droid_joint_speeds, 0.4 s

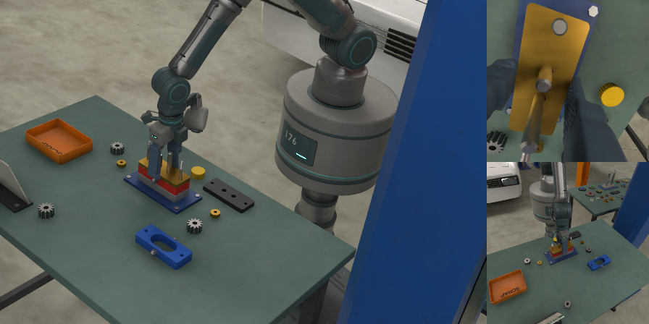R joints 6 46 99 -2 41 -105, 573 -61 72, -10 -2 -99, -97 -20 10, 55. Torso joints 244. Base. Camera 1520 1192 1170, -57 -60 -56, -77 63 12

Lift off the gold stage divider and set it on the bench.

[0.00, -0.02, 0.00, 0.00, 0.02, 0.00, 0.49, 0.000, 0.000, 0.000, 0.000]
